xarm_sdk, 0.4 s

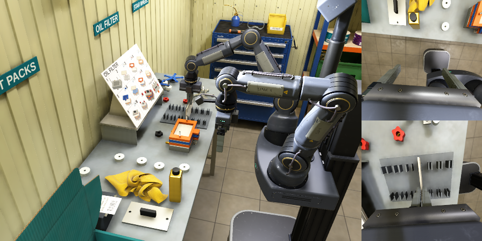R 538 -296 100, 1 0 -100, -100 7 -1, 3. L 341 280 291, 0 0 -100, -6 -100 0, 110. Base. Camera 337 1165 918, 14 -83 -54, -98 -18 2
right.set_servo_cartesian([537.8, -296.4, 99.8, -179.4, -0.1, -94.1])
right.set_gripper_position(23)
left.set_servo_cartesian([340.6, 279.8, 291.0, 179.8, 0.0, -3.6])
left.set_gripper_position(850)
base.move(0.0, 0.0, 0.0)

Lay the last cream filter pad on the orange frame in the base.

right.set_servo_cartesian([538.1, -296.2, 114.0, -179.4, -0.1, -94.1])
right.set_gripper_position(3)
base.move(-0.1, 0.1, 0.0)
